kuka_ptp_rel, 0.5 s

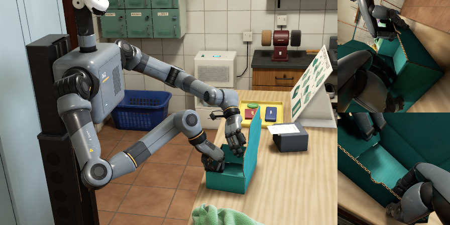R joints 20 33 -37 117 16 -90 51, 526 -130 875, -13 0 -99, 99 -4 -13, 0, tips 16 38 123, 24 52 124, 6 50 122, -14 43 57. L joints 42 43 -49 100 76 -42 -56, 616 15 892, 47 -19 -86, 8 98 -18, 27, tips 17 -28 123, 26 -72 124, 6 -70 124, -13 -40 63. Torso joints 658. Base. Camera 748 -1454 1688, -25 89 -39, 97 24 -5

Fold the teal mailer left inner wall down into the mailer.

R: GRIP(0.6)
L: PTP_REL {A1 2.20, A2 -0.42, A3 -2.93, A4 0.43, A5 -6.85, A6 -3.21, A7 4.87}
L: GRIP(20.1)
L: SET_thumb({thumb_x -0.6, thumb_y -2.2, thumb_z -0.2})
L: SET_index({index_x -0.3, index_y 2.0, index_z 0.2})
L: SET_middle({middle_x 0.0, middle_y 2.2, middle_z 0.1})
